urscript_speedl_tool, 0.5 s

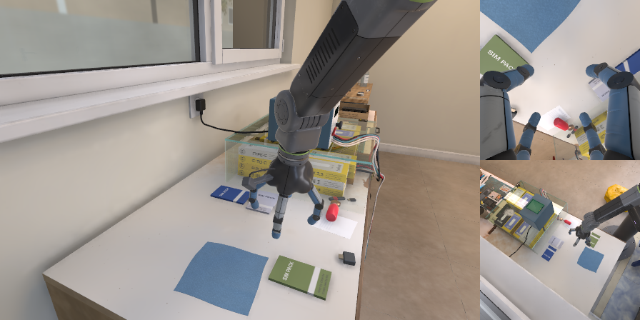R 101 344 530, -2 97 24, 33 -22 92, 112, tips 0 -64 147, 64 0 147, 0 64 147, -64 0 147. Camera 424, 0 38 92, 100 -1 0

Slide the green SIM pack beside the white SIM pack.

speedl(in_tool([-0.060, -0.111, -0.017, 0.15, 0.14, -0.64]), a=5)
rq_move(64)
set_thumb([0.000, 0.000, 0.000])
set_index([0.000, 0.000, 0.000])
set_middle([0.000, 0.000, 0.000])
set_ring([0.000, 0.000, 0.000])
